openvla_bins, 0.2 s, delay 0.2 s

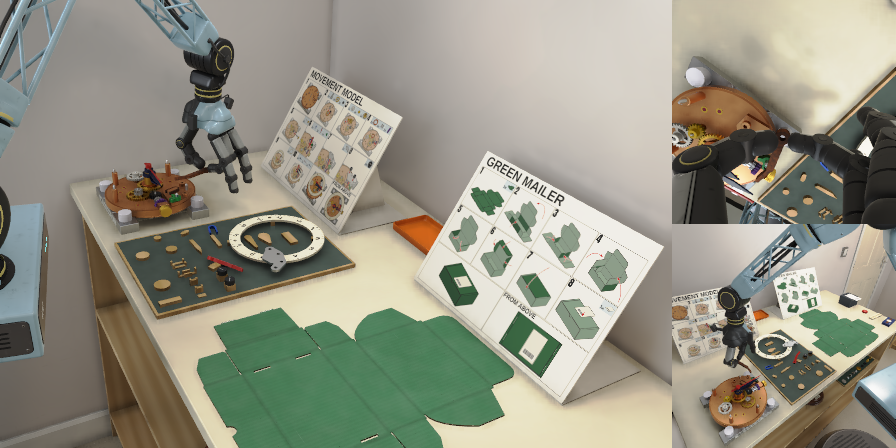R -304 -130 1694, -11 86 50, 89 31 -33, 10, tips 0 -19 158, 30 94 176, 0 14 160, -30 95 177. Base. Camera 804, 5 -88 -47

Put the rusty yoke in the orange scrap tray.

157 142 105 125 171 148 0 128 128 128 128 128 128 128 128 128 128 128 128 128 128 128
